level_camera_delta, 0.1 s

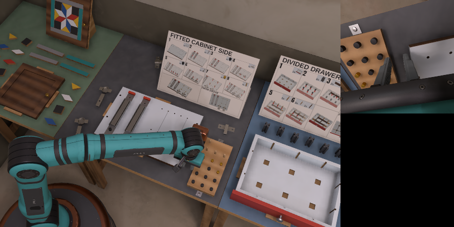R 64 1365 577, -1 100 1, -92 -1 40, 26. Camera 1425, -1 85 52, 100 1 0

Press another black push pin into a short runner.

R534506482499500499500
